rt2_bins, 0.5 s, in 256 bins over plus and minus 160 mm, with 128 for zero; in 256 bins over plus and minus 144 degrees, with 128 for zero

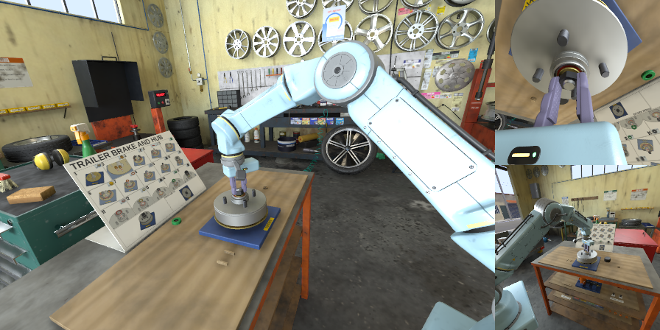R 664 52 136, 0 1 -100, 17 99 1, 22. Base. Camera 137 382 451, 76 -55 -36, -61 -79 -8

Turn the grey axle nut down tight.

0 135 122 129 128 128 74 218 128 128 128
